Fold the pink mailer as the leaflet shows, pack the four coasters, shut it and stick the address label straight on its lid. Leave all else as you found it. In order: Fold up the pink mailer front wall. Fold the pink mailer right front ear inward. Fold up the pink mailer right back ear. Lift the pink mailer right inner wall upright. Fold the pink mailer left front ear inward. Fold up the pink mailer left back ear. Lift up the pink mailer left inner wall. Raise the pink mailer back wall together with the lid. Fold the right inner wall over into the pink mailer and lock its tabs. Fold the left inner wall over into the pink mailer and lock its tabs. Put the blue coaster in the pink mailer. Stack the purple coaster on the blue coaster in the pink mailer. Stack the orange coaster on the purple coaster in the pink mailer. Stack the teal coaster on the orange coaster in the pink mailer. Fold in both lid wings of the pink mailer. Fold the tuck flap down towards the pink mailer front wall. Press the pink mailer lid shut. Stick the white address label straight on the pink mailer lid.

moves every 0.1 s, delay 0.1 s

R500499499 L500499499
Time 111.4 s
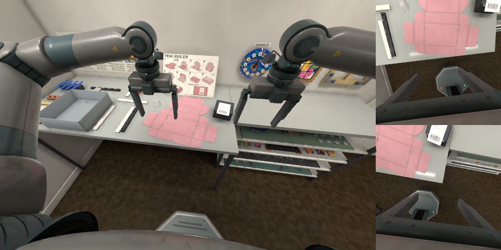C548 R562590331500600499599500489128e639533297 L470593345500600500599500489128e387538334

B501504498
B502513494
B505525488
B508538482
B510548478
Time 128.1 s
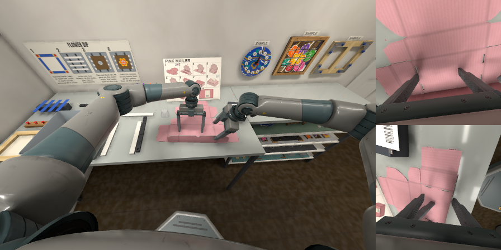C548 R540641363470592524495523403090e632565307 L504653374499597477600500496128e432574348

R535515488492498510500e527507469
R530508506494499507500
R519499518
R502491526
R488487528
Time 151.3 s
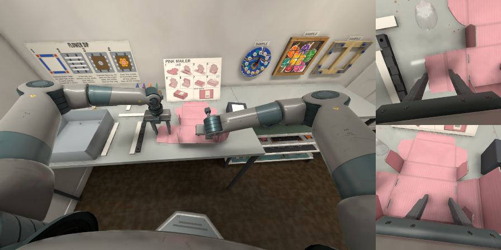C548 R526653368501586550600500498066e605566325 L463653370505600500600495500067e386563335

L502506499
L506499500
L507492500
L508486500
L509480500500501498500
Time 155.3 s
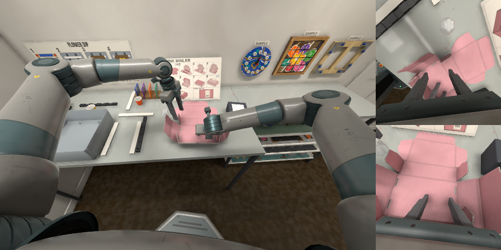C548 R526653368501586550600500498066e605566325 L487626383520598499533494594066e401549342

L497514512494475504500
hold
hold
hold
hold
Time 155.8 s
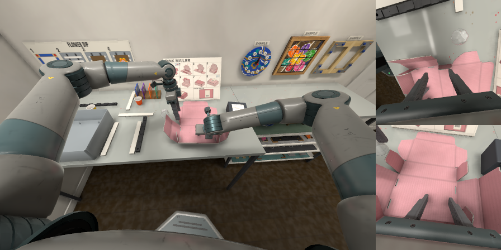C548 R526653368501586550600500498066e605566325 L486631388515599496500504600066e405551344

R501510498499499500522 L499514500499500500540e504506502
R501512498 L499528500497500500540
R501514498 L499538499495500500540
R504516500499499501500 L500535498494500499523
R503516502 L501520491494501500500
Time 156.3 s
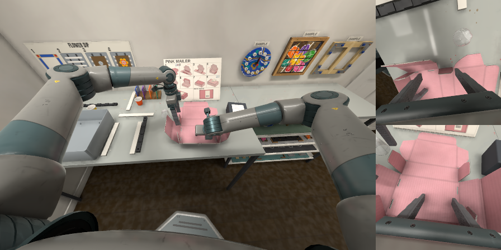C548 R526653368501586551600500499087e605567326 L486640388515599493500507600108e407556345

R503516504 L501502484494500500500
L501489481494500500500
R504516505 L500485481494500500500
L500487479494501499500
L501489477496501499500
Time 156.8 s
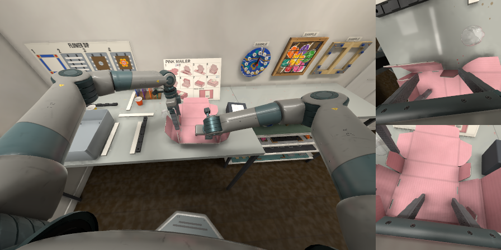C548 R526653369501586551600500499087e605567326 L485641383516598486500514599128e407558345

R504516504 L501492475499500498500
L501495472502500498500
L500499472502500497500
L500501474501500497500
L500504478501500498500
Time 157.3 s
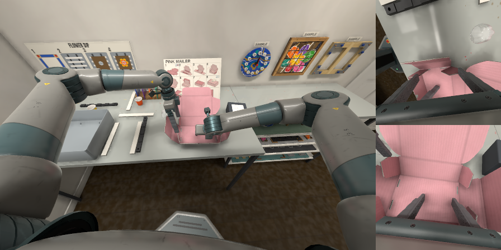C548 R526653369500586550600500500087e605567326 L486637374519598489500511599128e399556342

L501506482502500498500e489499495
L500507489504500499500
R504514504 L500508495505501499500
R504505504 L500508501504501500500
R503494504499500501500 L500507505
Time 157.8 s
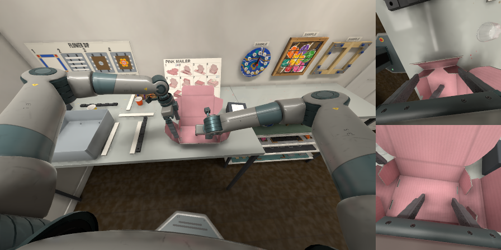C548 R526653369500586550600500500087e605567326 L486638368523597497500503600128e393555340

R503476502496499502500
R502457498494498504500 L501507500
R506444493491498505500
R513442493489497506500 L500506494
R521445496487497507500
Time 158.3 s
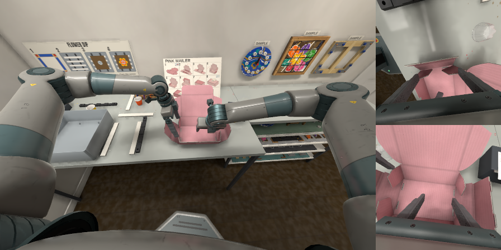C548 R527642368497590544600503501088e609557323 L485638369523597500501500600128e393554338

R529450498487497508500
R539460500487498509500
R548472502488499510500
R554486504490500510500
R557496505491500510500
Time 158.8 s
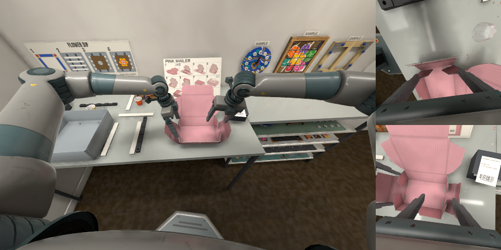C548 R541622368484595526599516503088e627545312 L485638369523597500501499600128e393554338

R558502506492500510500e535511466
R555503505492500509500
R538502504495500507500
hold
R504500500
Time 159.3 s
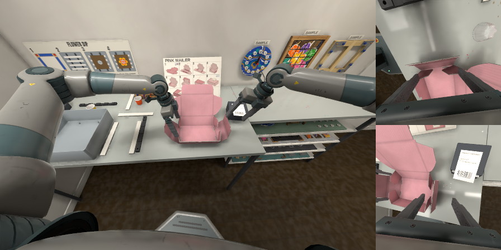C548 R564620370470594515595531500088e641548297 L485637369523597500501499600128e392554338

hold
hold
hold
R501514501501500503464 L501508495498499501468
R503528503503500507500 L502509495
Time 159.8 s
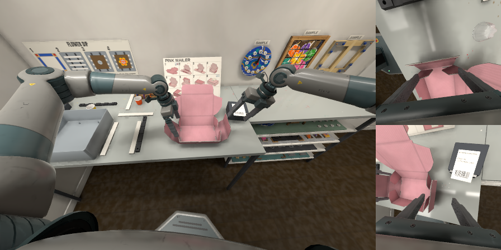C548 R565620370469594514595532500088e642549297 L485637369523597500501499600128e392554338

R504539503504500511500 L503510494498498501500
R502539503505501512500 L504509495
R498538501506502513500
R492535500507503514500
R484528499508505519500 L499509496
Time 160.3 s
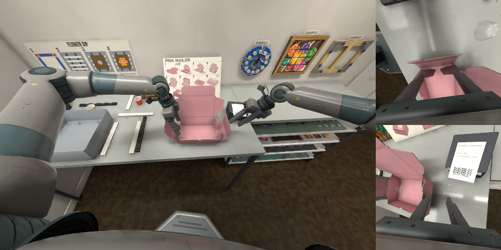C548 R566635372456587519589545501052e646561291 L487637369523597501499499600096e393554339

R475519499509507523500e509535478
R468506498510509524500e507530480
R464497498510509520500e504522486
R467492498509508511500e501507496 L498509497498500501500
R471490498508507503500
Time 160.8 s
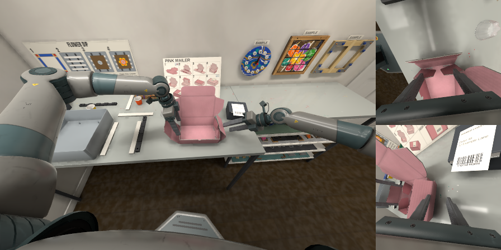C548 R556642372434566537571570500052e650574282 L487637369523597501499500600096e393555339

R480491498505505498500 L497509497
hold
hold
R498499499
L498509497
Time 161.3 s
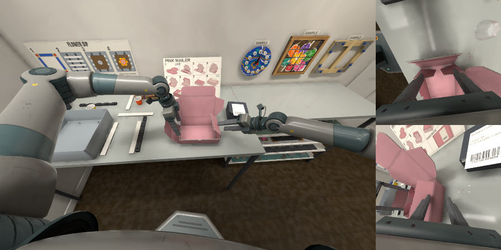C548 R549639371436562546570572501052e650573283 L487637369524597500499500600096e393555339

hold
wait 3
R498500500
hold
hold
hold
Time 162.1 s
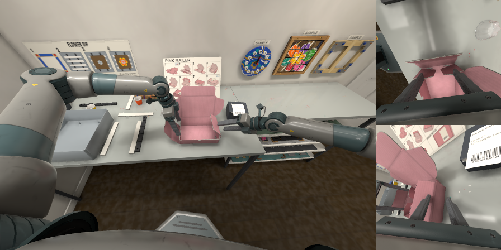C548 R548639371436562546570571501052e650573284 L487637369524597500499500600096e393555339

L498509497498500501460
L499509497
L500509498
R498499499
R493498497502501495500
R488496497504502490500e492509509
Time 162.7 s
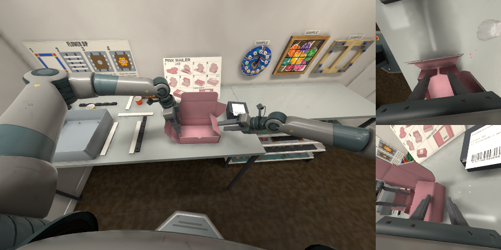C548 R548639371436562546570571501052e650573283 L487639368523597499499501600056e394555339

R484494498505504486500e489512513
R481495499506505482500
R477496500507505478500
R479502500508505474500
R485507500509504470500
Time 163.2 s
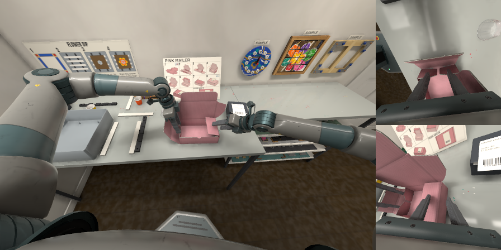C548 R541637370456572554586551502052e644577290 L487639368523597499499501600056e394555339

R494515500508503468500
R501521499505501469500e457499542
R506526500502501472500e464497535
R509529500501500477500e470500526
R508524499500500485500
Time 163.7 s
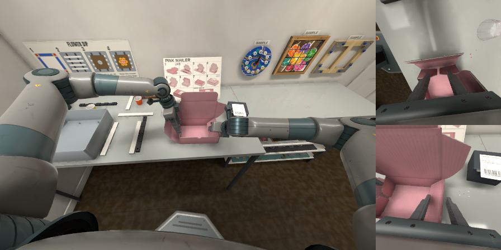C548 R540645371491578561600510502052e628578307 L488639368523597499499501600056e394555339

R505513499500500492500
R503504499
hold
hold
R500500499500500500460
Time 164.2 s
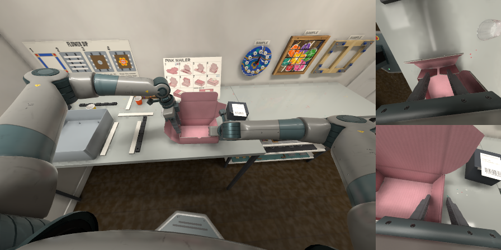C548 R541650370499579561600500502052e623579311 L487639368523597499499501600056e394555339

R500500499500500500460
R501500500500500500473
R499499500500500500500
hold
R498498499
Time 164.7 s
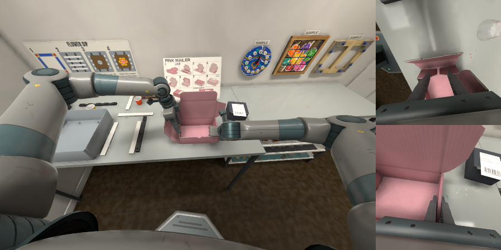C548 R542651370500579561600499502011e623579311 L487639368523597499499501600056e394555339

R498499499500500501496 L500502498500500501500
R498499499500500501504 L501495495502500501500
R498499499 L503484489505500501500
L508476483509506500500
R500498498501500500504 L512472478512514500500
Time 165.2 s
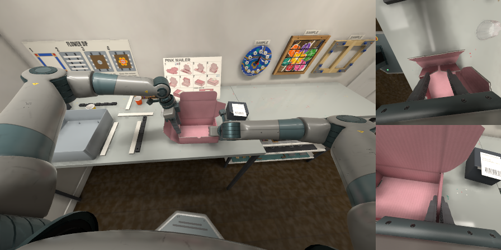C548 R542651370499579561600499502010e623579310 L488636366522597503499498600056e394554338

L517477481513524500500
L519483487512531501500
R500500500 L521488494511536502500e516491507
R500500500 L522490497510537502500e517490507
L523491500510538502500
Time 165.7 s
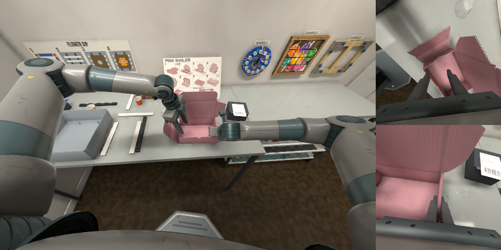C548 R542651370500579562600499502009e623580311 L496629360524596511539480590056e396549339

L524491501509538501500
L525491504509538501500
L527493507509537501500
L529495511510537501500
L532496514510538501500
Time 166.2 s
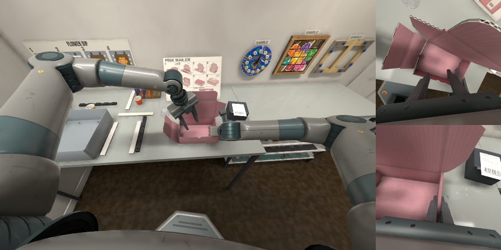C548 R542650370500579562600499502009e623579311 L507625362528595509581471551056e404545343

L538498516508537501500
L546501517507534501500e548507513
L555507517504525501500e558510513
L561513514501514500500e564515511
L556519509498506500500e560520508
